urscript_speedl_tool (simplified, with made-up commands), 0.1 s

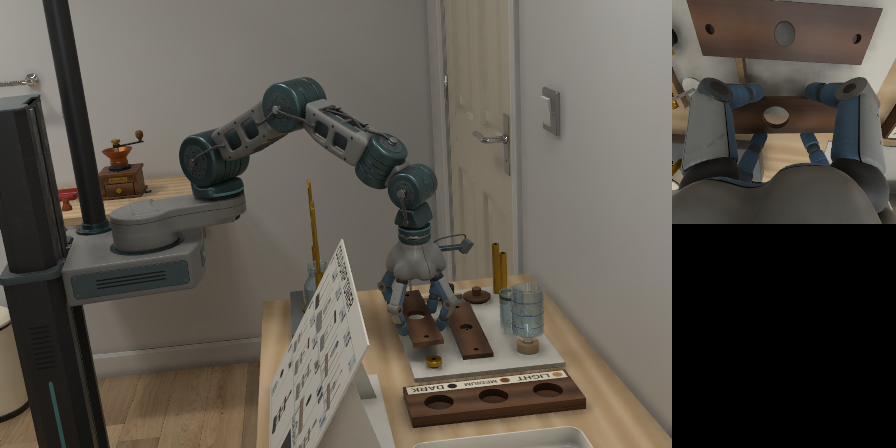R 103 629 1414, -1 100 8, -62 5 -78, 78, tips 0 -48 157, 49 0 157, 0 49 157, -50 0 157. Base. Camera 692, -2 29 96, 100 8 0

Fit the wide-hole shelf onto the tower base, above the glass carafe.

speedl(in_tool([0.001, 0.000, -0.007, 0.00, 0.00, 0.00]), a=5)
rq_move(155)
set_thumb([0.000, 0.000, 0.000])
set_index([0.000, 0.000, 0.000])
set_middle([-0.010, -0.006, -0.004])
set_ring([0.000, 0.000, 0.000])
set_base([0.000, 0.000, 0.00])
